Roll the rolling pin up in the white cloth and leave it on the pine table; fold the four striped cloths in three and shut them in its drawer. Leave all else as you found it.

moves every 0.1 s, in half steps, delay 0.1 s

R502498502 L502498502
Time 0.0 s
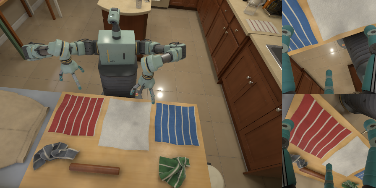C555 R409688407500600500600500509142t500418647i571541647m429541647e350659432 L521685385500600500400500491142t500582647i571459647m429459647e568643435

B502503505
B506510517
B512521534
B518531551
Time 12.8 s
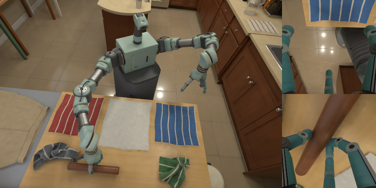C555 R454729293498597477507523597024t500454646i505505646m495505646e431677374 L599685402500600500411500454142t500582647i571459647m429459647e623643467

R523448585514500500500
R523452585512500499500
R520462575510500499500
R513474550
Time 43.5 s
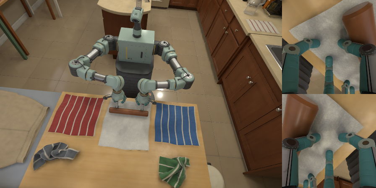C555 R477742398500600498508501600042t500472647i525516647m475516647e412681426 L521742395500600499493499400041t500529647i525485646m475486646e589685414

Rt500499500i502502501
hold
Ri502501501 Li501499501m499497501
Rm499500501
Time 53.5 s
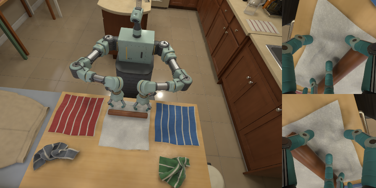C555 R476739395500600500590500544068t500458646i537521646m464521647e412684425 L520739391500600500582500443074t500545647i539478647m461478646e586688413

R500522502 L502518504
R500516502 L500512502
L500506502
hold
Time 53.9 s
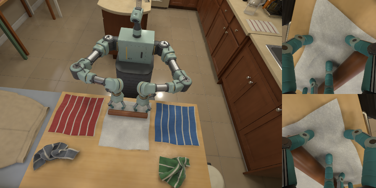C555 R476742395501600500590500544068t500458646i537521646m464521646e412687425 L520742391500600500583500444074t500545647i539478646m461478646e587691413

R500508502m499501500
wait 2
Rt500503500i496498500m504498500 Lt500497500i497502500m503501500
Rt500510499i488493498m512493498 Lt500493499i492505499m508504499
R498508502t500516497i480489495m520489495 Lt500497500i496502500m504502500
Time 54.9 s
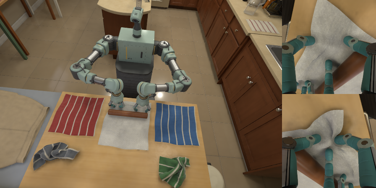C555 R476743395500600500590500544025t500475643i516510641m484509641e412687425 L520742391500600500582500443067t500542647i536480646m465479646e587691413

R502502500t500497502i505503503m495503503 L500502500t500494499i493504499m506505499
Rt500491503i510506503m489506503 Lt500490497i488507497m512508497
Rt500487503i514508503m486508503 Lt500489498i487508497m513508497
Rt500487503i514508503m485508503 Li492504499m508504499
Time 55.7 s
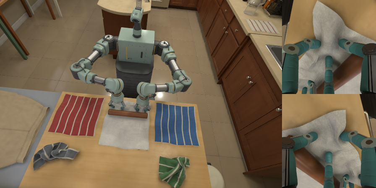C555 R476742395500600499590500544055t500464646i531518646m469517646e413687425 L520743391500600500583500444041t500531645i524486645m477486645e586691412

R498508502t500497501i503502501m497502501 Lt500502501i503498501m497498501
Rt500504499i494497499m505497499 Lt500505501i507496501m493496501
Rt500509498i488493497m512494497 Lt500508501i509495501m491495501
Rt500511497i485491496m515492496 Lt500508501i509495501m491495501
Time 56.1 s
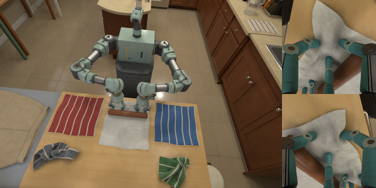C555 R476742395500600499590500544057t500464646i533519646m468518646e413687425 L520742391500600500582500443044t500531646i526485645m474485645e586691412

Rt500508498m510494497 Lt500507500i508496501m492496501
Rt500504500i496498500m504498500 Lt500505500i506496501m493496501
Rt500501502i501500502m499501502 Lt500505501i505497502
Rt500499502i503502502m498502502 Li503498501m497498501
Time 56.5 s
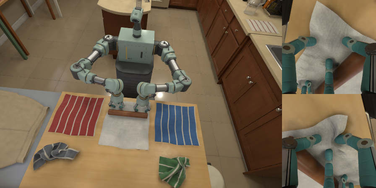C555 R476743395500600499590501544030t500474643i519511643m481511643e413687425 L520742390500600500582500443060t500540646i533481646m468482646e586691412

Rt500497502i504502502m496502502 L500502500t500493499i492505499m509505499
R500504502t500494502i507504502m493504502 Lt500483496i481511494m520512494
Rt500492502i509505502m491505502 Lt500476492i472516488m529517488
Rt500491502i509505502m491505502 Lt500482495i480511492m520511492
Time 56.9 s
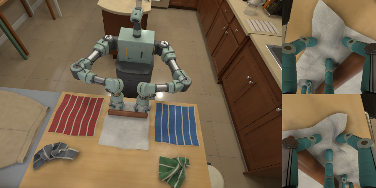C555 R476743395500600499590501544036t500473645i523513645m478513645e413687425 L520743390500600500582500443038t500530644i522487643m478487643e586691412

R500506502t500491502i508505502m491505502 Lt500493499i494504499m507504499
Rt500492502i507505502m492505502 Lt500501503i503498505m497498505
Rt500493502i507504502m493504502 Lt500503504i506496506m495497506
Rt500497501i502502501m497502501 Lt500503503i505497505m495497504
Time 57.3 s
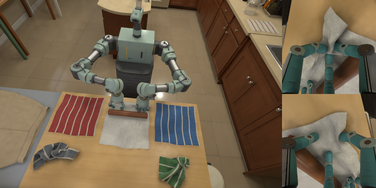C555 R476742394500600499590500544048t500468646i528516646m472516646e413687425 L520743390500600500582500443015t500519643i512493641m489493641e586691412

Rt500497501i503502501 Lt500505502i507496503m493496503
R498508502m498502501 L500498500t500510502i512493503m488493503
Lt500514502i515492502m485491502
Ri502502502m497502502 Lt500514502i514492502m487492502
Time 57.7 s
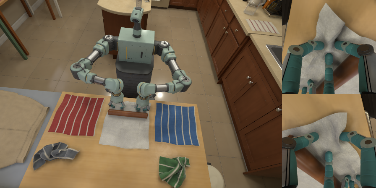C555 R476742394500600499590500544049t500468646i528516646m472516646e413687425 L520743390500600500582500443028t500523645i519489645m482489645e586691412

Lt500511501i512494501m488493501
Rt500496502 Lt500508501i509495501m491495501
Lt500506500i508496501m492496501
Rt500498501i501500501m499501501 Lt500502500i503498501m497498501
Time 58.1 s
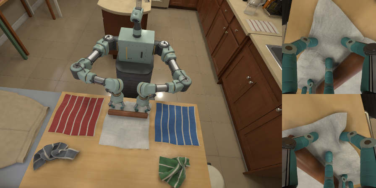C555 R476742394500600499590500544050t500467646i528516647m472516646e413687425 L520742390500600500583500443055t500537647i530483646m470482646e586691412

R500510500t500505499i493496498m507496498 Lt500492498i491505498m509505498
Rt500510497i488493496m512493496 L500502500t500481495i479512493m521512493
Ri487492496m512493496 Lt500473491i469518486m531518485
Rt500506499i493496498m506496498 Lt500480493i476514489m524514488
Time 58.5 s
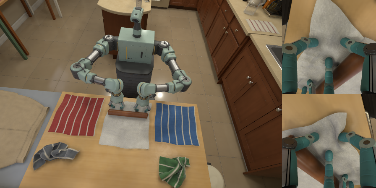C555 R476742394500600499590500544039t500471646i524514645m477513645e413687425 L520743390500600500582500443042t500531645i525486644m476486644e586691412

Rt500501501i499499501m501499501 Lt500512504i515491506m484491506
Ri502501501m499501501 Lt500519508i523486511m477486511
R502504504t500497502i505503502m496503502 Lt500518507i523485509m476485510
Rt500494502i507504502m493504502 L500498500i509494503m491494503
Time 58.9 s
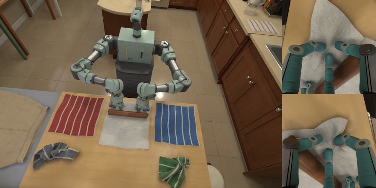C555 R476743394500600499590501544027t500477644i518510644m482510644e413687425 L520742390500600500582500443039t500528646i523487645m476486645e586690412

Rt500494502i507504502m492504502 L500502500t500520502i498501500m502501500
R500506502t500493502i507504502m492504502 Lt500523502i483510494m517510494
Rt500493502i507504502m493504502 Lt500491495i457525480m543525480
Rt500493502i507504502m494504502 Lt500491499i497502502m503502502
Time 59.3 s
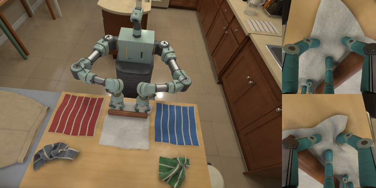C555 R476742394500600499590500544037t500473645i523513645m476513645e413687425 L520742390500600500582500443042t500545648i518490644m481489644e586690412

Rt500494502m494503502 Lt500487499i518490505m483490505
Rt500494502i506504502m495503502 Lt500496501i523484506
Rt500501500i498499500m502499500 Lt500495501i514491502m487491502
R498508502t500509498i487493496m512493496 Lt500496500i508495501m492495501
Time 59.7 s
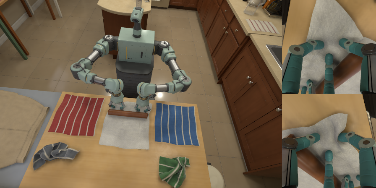C555 R476742394500600499590500544043t500470646i526515646m474515646e413686425 L520742390500600500583500444037t500531646i521488646m479488646e586690412

Rt500517494i478488490m521488490 L500502500t500498500i506496501m494497501
Rt500518493i478487489m522488489 Lt500501500m494497501
Rt500510497i489493495m511494495 Li505497501
Rt500501502i500500503m500500503 Lt500503500i505497501
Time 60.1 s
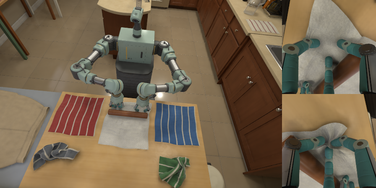C555 R476744394500600500590500544006t500486641i508504638m492504638e413687425 L520742389500600500583500443042t500527646i526485646m474484646e586690412

Rt500498503i502502504m498502504 Lt500501500i504498501m496499501
Rt500496503i505504504m495503504
R500502500t500491503i510506504m490506504 Li502499501m498500501
Rt500488503i513508504m488507504 L500502502t500496499i496503499m504503499
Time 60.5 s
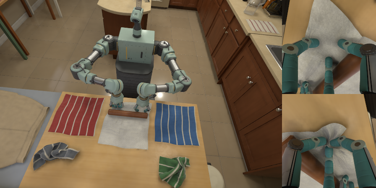C555 R476743394500600499590500544010t500485643i510506642m489506642e413687425 L520742389500600500582500443045t500529646i527484646m473484646e586690412

R500502500t500487504i511506503m489506503 Lt500492498i490506497m510506497
Rt500489504i510506503m490506503 Lt500491497i489507496m511507496
Rt500491503i509505503m491505503 Lt500495499i493504498m507504498
Rt500491503 Li498501500m502501500
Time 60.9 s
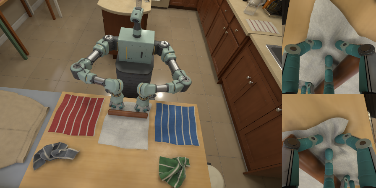C555 R476742393500600499590500544032t500476645i521512645m479512645e413686425 L520743389500600500582500443025t500521644i518490643m482490643e586691412

Ri507504502 Lt500501502i502499502m498499502
Rt500493502m494503502 Li503498502m497499502
Rt500493502 Lm497499502
Rt500496501i503502501m497502501 Li502499501
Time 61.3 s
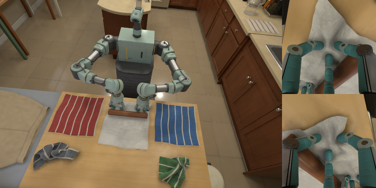C555 R476742393500600499590500544038t500473646i524514646m476513646e413686425 L520743389500600500583500444026t500520645i519489645m481489645e586691412

Rt500503500i496497499m504498499 Lt500502501
Rt500508498i490494497m510495497 Li501499501
Rt500514495i482490492m517491492 L500502500t500499500i498501500m501501500
Rt500518492i477487488m522488488 L500504500t500496499i494503498m506503498
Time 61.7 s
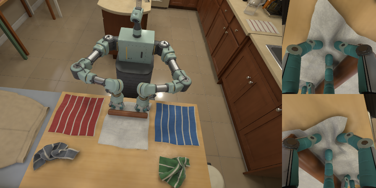C555 R476742393500600499590500544032t500475645i521512645m479512645e413686425 L520742389500600500582500443028t500521645i520488645m481489645e586691412

Rt500511496i486492493m514492493 L500506500t500494498i492505497m508504497
Rt500502501i498499501m503499501 L500506502t500496499i494503498m506503498
R500498502t500498503i502502503m498502503 Lt500499500i499501500m501501500
Rt500497503i502502503m497502503 Lt500501501i501499501m498499501
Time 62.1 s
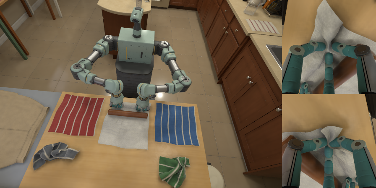C555 R476743393500600500590500544005t500487642i509505641m492504641e413687425 L520743389500600500583500444014t500515643i513492643m487493643e586691412

Rt500496502i504502502m496503503 Lt500502502i502499502m497499502
R500502500t500493503i507504503m493504503 Lt500505502i504498502m496498502
Rt500490504i509505504m491506504 L500504502t500506503i505497503m495497503
Rt500489504i509505503m490506503 Lt500507503i505497503
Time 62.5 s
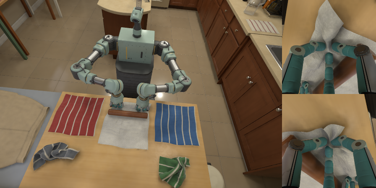C555 R476743393500600500590500544011t500486643i512507643m488507643e413687425 L520743389500600500583500443016t500516644i514492644m485492644e586691412

Rt500489504i509505503m491505503 Lt500507503i505497503m495497503
Rt500492503i507504503m493504503 L500506500t500504502i504498502m497498502
R500506500i505503502 Li503498502
Rt500501500i497498499m503498499 Lt500503502i503498502m497498502
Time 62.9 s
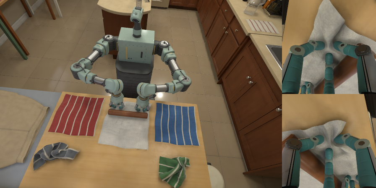C555 R476742393500600499590500544028t500478646i519511646m481511646e413687425 L520742389500600500583500443022t500519646i516491645m484491646e586691412

R498508500t500507498i490495496m510495496 Li504498502
Rt500512495i484491492m515491492 Lt500502502i502499502m499499502
R500506500t500517492i478488487m521488487 L500508500t500497499i496502498m504502498
Rt500512495i485491491m515491491 Lt500492497i489506495m510506495
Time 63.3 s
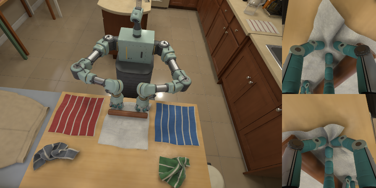C555 R476743393500600500590500544005t500488642i508505641m491504640e413687425 L520742389500600500583500444021t500519646i516491646m484491646e586690412

R502500500t500507498i490494495m509495496 L502508500t500489495i486508493m513508493
L500506500t500489495i485509492m514509492
R500500500t500506498i491495496m508496497 Lt500493497i491505495m510505495
Rt500508496i489493493m511494494 Lt500492497i489506494m512506494
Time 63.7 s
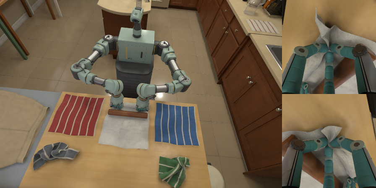C555 R476743393500600500590500544005t500488643i508505642m492505642e413687425 L520743389500600500583500444004t500511643i508496642m491496642e586691412

R500502498t500508497i489494494m510494495 L500502500
Rt500507498i490494495m509495496 Lt500493497m511506494
Rt500511495i485491491m514492492 L500502500t500490495i486508491m515508491
Rt500512494i484491490m515491490
Rt500513493i483490488m516491489 Lt500489494i484508490m516509490
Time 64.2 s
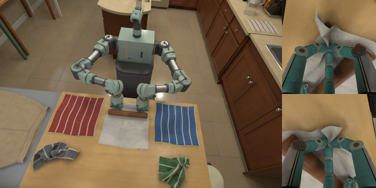C555 R476743393500600500590500544004t500489643i508505643m492505643e413687425 L520743388500600500583500444004t500510643i509496643m492496643e586691412

R500504498t500515492i481489487m518490487 L500502498t500484491i478512484m522512484
Rt500516491i479488485m520488486 Lt500483490i477513483m523513483
R500504498t500518489i477486482m522487483 Lt500482489i477513482m523513482
R498504498 L500502498
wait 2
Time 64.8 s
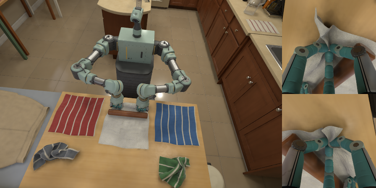C555 R476743392500600500590500544004t500490643i508505643m492505643e413687425 L520743388500600500583500444003t500510643i508496643m492496643e586691412

hold
R498504498 L500502500
L500502498
hold
R500504498
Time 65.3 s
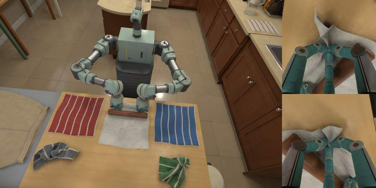C555 R476743392500600500590500544004t500490643i508505643m492505643e414687424 L520743388500600500583500444003t500510643i508495643m492496643e585691412

L500502498
hold
hold
L500502500
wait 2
R498498500 L500498502
R498492500 L500492502
R498484500 L500484504
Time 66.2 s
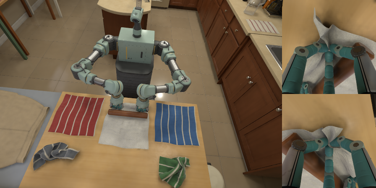C555 R476743391500600500590500544004t500489643i508505643m492505643e414686424 L520743387500600500583500444003t500510643i508496643m492496643e585690412

R500476500 L500474504
R500468500 L501468506
R500466500 L502466504i476513482m523513482
R500466498 L502468500
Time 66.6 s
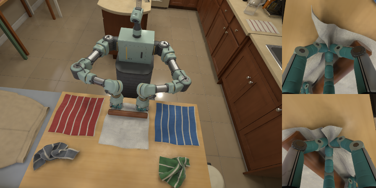C555 R476740391500600500590500544004t500489643i508505643m492505643e414684424 L520740388500600500583500444002t500510643i508495643m492496643e585688412

R501468494 L501468494
R499468488 L499468488
R498470486 L498470486
R498474484 L498474484
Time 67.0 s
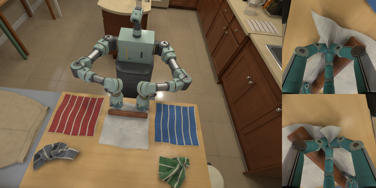C555 R476736390500600500590500544004t500489643i508505643m492505643e414681424 L520736387500600500582500443002t500510643i508495643m493496643e585685412

R498476484502500500500 L498476482502500500500
R498480480504500500500 L498480480504500500500
R498482478506500499500 L498484478
R499486474506500499500 L499486474506500499500
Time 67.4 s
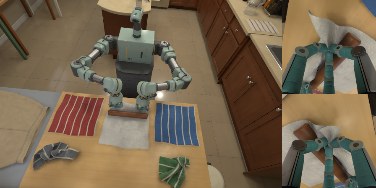C555 R475732387500600501590500544004t500489643i508505643m492505643e416679424 L520732384500600501583501444002t500510643i508495643m493496643e583682412

R497488472506500499500 L499486472506500499500
R497490472506500501500 L497488470508500499500
R497492472506500501500 L497492472
R497494472508500501500 L497494472506500499500
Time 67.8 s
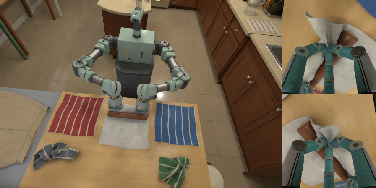C555 R475730382501600504590497544004t500489643i508505643m492505643e419677423 L519730379500600505583502444002t500510643i508495643m493496643e580680411

R497496472508500499500 L499496472506500499500
R497498472508500499500 L499498472508500499500
R497498472506500499500 L499500472508500499500
R497500472506500499500 L497500472508500501500
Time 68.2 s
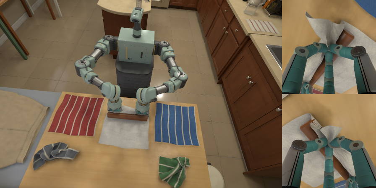C555 R475730378501600509590495544004t500489643i508505643m492505643e424676422 L519730374501600509583504444002t500510643i508495643m493496643e575679411

R497500472506500499500 L497500472506500499500
R497502472506500499500 L497500472506500499500
R497502472506500501500 L499502472506500499500
R497506473506500501500 L499506474
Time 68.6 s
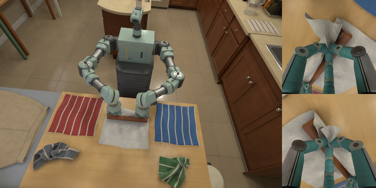C555 R475730373501599513590493543004t500489643i508505643m492505643e429675420 L518730370501599513582506444002t500510643i508495643m493496643e570678410

R499508474506500501500 L499508474504500500500
R498508480 L498508478504500500500
R498508484504500500500 L500508484
hold
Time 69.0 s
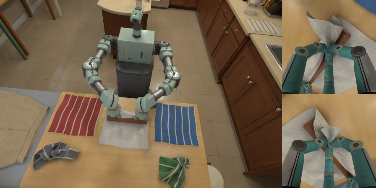C555 R474732368501599516590492543004t500489643i508505643m492505643e436676419 L518732365501599516583508444002t500510643i508495643m493496643e563678409

L500502498
hold
hold
hold
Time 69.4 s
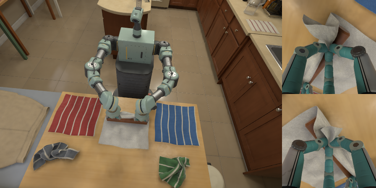C555 R474732367501599517590491543004t500489643i508505643m492505643e438676418 L518732364501599517583509444002t500510643i508495643m493496643e562678409

R500504500 L502502498
R498506496 L500502496
R499506492 L501504490
R497508490 L499506488
R497510490 L501506488
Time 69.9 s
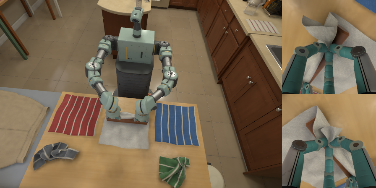C555 R474732366501599517590491543004t500489643i508505643m492505642e439676418 L518732363501599517583509444002t500510643i508495643m493496643e561678409

R497510492 L501506490
R499510494 L501506494
Li476514482
hold
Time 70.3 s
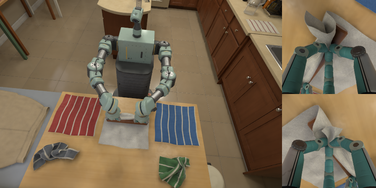C555 R474732364502599517590491543004t500489643i508505643m492505642e442676418 L518732361501599517583509444002t500509643i508495643m494496643e557678409

hold
hold
Rt500515491i480488485m518489486 Lt500486491i480512485m518511485
R500506504t500499498i497498496m502499497 L502504502t500502498i496502496m502501496
Rt500480503i517510503m482510504 Lt500519503i517490503m481490503
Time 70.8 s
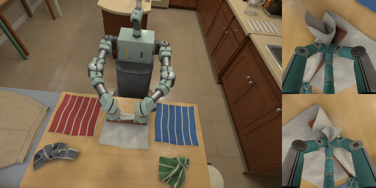C555 R474732364501599517590491543004t500489643i508505643m492505642e443676418 L518732361501599517583509444002t500510643i508495643m493496643e557678409

Rt500474503i524514504m475514504 L502502502t500525504i525486504m474485504
R499502506t500471504i526515505m472517505 Lt500527505i527485505m473484505
Rt500476502i515508502m477514502 Lt500525503i515491502m477486503
Rt500484500i505503500m483512501 L499500508t500516500i505497500m484489501
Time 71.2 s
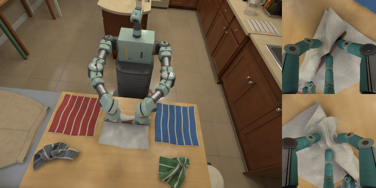C555 R474733363501599517590492543055t500463646i531518647m470516646e442677418 L518733360501599517583508444054t500535647i531482647m471484646e557678409

Rt500497500 Lt500502500m494495500
Rt500508499i491495498m508496499 Lt500494500m503502500
Rt500521496i480488493m526485494 Lt500493500m506504500
Rt500528492i470483486m537478486 Lm506504500
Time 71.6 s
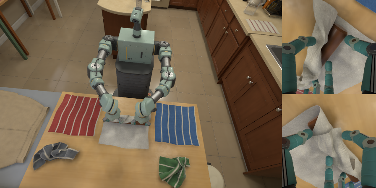C555 R474733364501599517590491543069t500456646i532518646m459524646e442677418 L518733360501599517583509444067t500542647i533481646m461477647e558678409

Rt500523493i475485487m531482487
R497498508t500512498i488493496m515492495 L501496506t500499500
Rt500501502i501501504m500500504
Rt500496504i504504506m497504506
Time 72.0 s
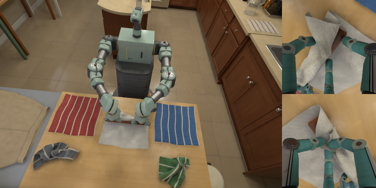C555 R474733364501599517590491543007t500483639i507502636m491504637e442677418 L518733361501599517583509444061t500539647i533481646m466481647e558678409

Rt500496504i504503506m496503505 L501498506
Rt500499503i502501504m499501503
Rt500506500i493496498m507496498
Rt500516495i480489489m519489490
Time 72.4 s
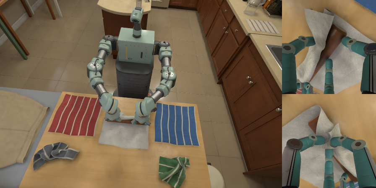C555 R474732364501599517590492543014t500482643i511506643m488507643e441676418 L518733361501599517583509444060t500538647i533481646m467481647e558678409

Rt500515494i481489488m518489489
Rt500507498i489495495m510495495
Rt500503499i494497498m506497498
Rt500500501i497499500m503499500
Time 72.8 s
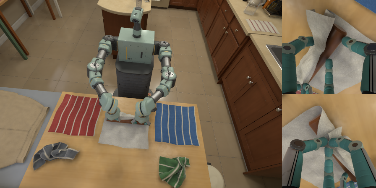C555 R473732364501599517590492543004t500488643i507503642m491504642e441676418 L518733361501599517583509444060t500538647i533481646m467481647e558678409

R502502504t500498501i499500500m501500500 L500494504
R500494502498500500500t500498501i500501501m500501501 L500486502
R500480500t500498501i501501501m499502501 L498474500498500500500
R500464500494500499500t500498502i502502502m498502502 L500458498494500499500
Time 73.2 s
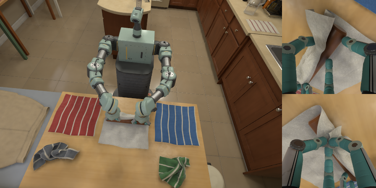C555 R474732364501599517590492543005t500486644i507503643m491505644e442676418 L518732361501599517583509444060t500538647i533481646m467481647e558678409

R500448502492500501500t500498501 L500446502490500501500
R501440508486500500500i502501501 L501440508486500500500
R500438514484500502500 L502440514484500502500
R502438522480500502500t500498501i507504501m496502501 L502440520482500502500
